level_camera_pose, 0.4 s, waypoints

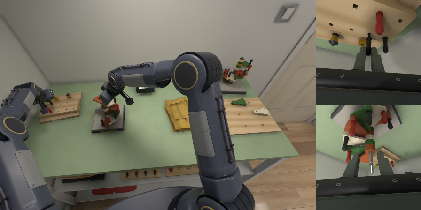R -244 550 502, -48 84 25, -46 0 -89, 36. L -621 642 588, -28 81 52, -88 0 -47, 11. Base. Head -15 49. Camera 728, 0 76 65, 100 0 0
R439638375452584525454500411036 L345660397472581552412500453011 B500500500 E500500

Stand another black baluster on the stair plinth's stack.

R468639377468589532430500428036 L356647397474581552410500456001
